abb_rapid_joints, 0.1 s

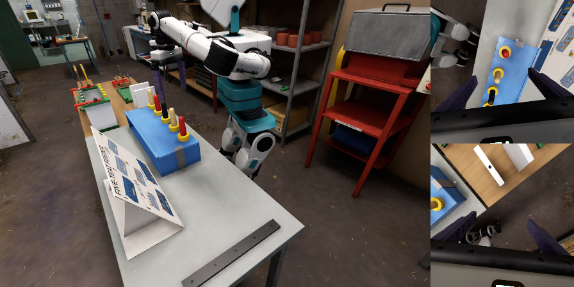R joints 137 75 -121 100 -76 102 53, 400 -439 276, 0 0 -100, -50 -87 0, 128. L joints 112 41 -83 104 -68 106 -162, 408 171 324, 0 0 -100, 75 66 0, 128. Torso joints 361. Base. Camera 483 1038 643, -22 -79 -57, -95 30 -4
T_ROB_R: MoveAbsJ [137.5,74.9,-121.5,99.8,-76.4,102.4,52.9], vmax, fine, tool0;
T_ROB_R: g_MoveTo 128.0;
T_ROB_L: MoveAbsJ [111.6,40.7,-82.9,104.0,-68.5,105.9,-161.5], vmax, fine, tool0;
T_ROB_L: g_MoveTo 128.0;
Set_torso [361.0];
Set_base [0.0,0.0,0.0];

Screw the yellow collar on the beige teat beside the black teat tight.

T_ROB_L: MoveAbsJ [113.0,42.3,-81.9,103.2,-67.2,108.6,-163.0], vmax, fine, tool0;
Set_base [0.0,-0.1,0.0];
